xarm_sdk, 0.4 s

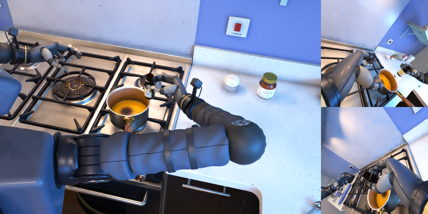R 462 -387 216, 36 93 -12, 93 -37 -3, 27, tips 15 24 124, 24 64 125, 6 68 125, -10 43 56, -22 42 51. L 569 -112 233, -40 -85 -34, -90 44 -2, 75, tips 15 -2 124, 23 -92 125, 6 -92 125, -10 -40 66, -21 -39 59. Camera -414 -303 952, 71 -10 -69, -9 -99 4
right.set_servo_cartesian([461.6, -386.6, 216.0, -164.4, -83.0, 53.1])
right.set_gripper_position(243)
right.move_thumb(15.1, 23.9, 124.3)
right.move_index(24.1, 64.5, 125.2)
right.move_middle(5.7, 68.3, 125.2)
right.move_ring(-10.0, 43.4, 55.6)
right.move_little(-21.9, 42.1, 50.6)
left.set_servo_cartesian([569.2, -111.9, 233.1, -176.0, -69.8, -119.7])
left.set_gripper_position(663)
left.move_thumb(14.9, -2.0, 124.3)
left.move_index(23.2, -92.1, 125.4)
left.move_middle(6.5, -91.6, 125.1)
left.move_ring(-9.9, -40.4, 66.2)
left.move_little(-21.3, -38.9, 59.4)

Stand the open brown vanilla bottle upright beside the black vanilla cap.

right.set_servo_cartesian([418.7, -460.9, 196.5, -156.2, -83.7, 44.2])
right.set_gripper_position(116)
right.move_thumb(17.5, 44.8, 118.3)
right.move_index(22.7, 55.0, 122.5)
right.move_middle(5.4, 57.6, 121.4)
right.move_ring(-10.1, 43.6, 55.5)
right.move_little(-21.2, 41.3, 51.0)
left.set_servo_cartesian([568.6, -104.9, 235.9, -176.1, -69.7, -119.8])
left.set_gripper_position(665)
left.move_thumb(14.8, -2.1, 124.3)
left.move_index(23.3, -91.9, 125.5)
left.move_middle(6.4, -91.8, 125.2)
left.move_ring(-9.9, -40.4, 66.3)
left.move_little(-21.1, -39.0, 59.4)
